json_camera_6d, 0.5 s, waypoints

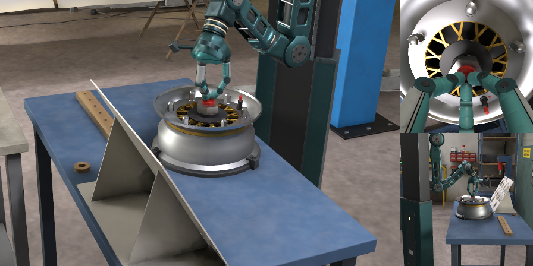R 22 -101 1695, -4 90 44, 52 -35 78, 5, tips 0 -11 152, 9 5 152, -9 5 152. Base. Camera 813, 4 -90 -44
{"arm": {"position": [0.022, -0.101, 1.695], "rotation": [-0.856, -0.261, 0.447, 0.516, -0.355, 0.780], "gripper": 0.005, "thumb": [0.000, -0.011, 0.152], "index": [0.009, 0.005, 0.152], "middle": [-0.009, 0.005, 0.152]}, "base": [0.000, 0.000, 0.000]}

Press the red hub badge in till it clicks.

{"arm": {"position": [0.022, -0.095, 1.698], "rotation": [-0.855, -0.261, 0.447, 0.516, -0.354, 0.780], "gripper": 0.006, "thumb": [0.000, -0.011, 0.152], "index": [0.009, 0.005, 0.152], "middle": [-0.010, 0.005, 0.152]}, "base": [0.000, 0.000, 0.000]}
